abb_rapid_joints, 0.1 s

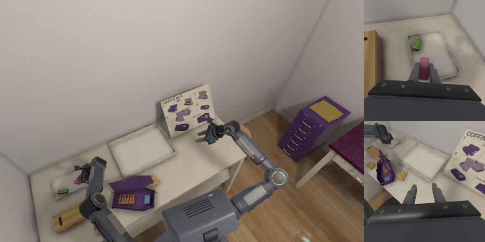R joints 91 44 111 93 142 -67 -32, 472 -341 325, 54 48 -69, 67 -74 0, 40. L joints 9 69 16 49 93 -71 104, 703 368 60, 22 67 -70, 95 -31 0, 23. Torso joints 451. Base. Camera -94 131 1319, 55 -34 -76, -50 -87 3
T_ROB_R: MoveAbsJ [91.1,44.1,110.8,92.9,142.0,-66.7,-32.4], vmax, fine, tool0;
T_ROB_R: g_MoveTo 40.0;
T_ROB_L: MoveAbsJ [8.6,68.9,15.8,49.2,93.2,-70.9,104.3], vmax, fine, tool0;
T_ROB_L: g_MoveTo 23.1;
Set_torso [451.0];
Set_base [0.0,0.0,0.0];

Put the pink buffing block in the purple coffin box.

T_ROB_L: MoveAbsJ [11.3,57.7,15.6,69.3,89.2,-64.4,108.7], vmax, fine, tool0;
T_ROB_L: g_MoveTo 17.9;
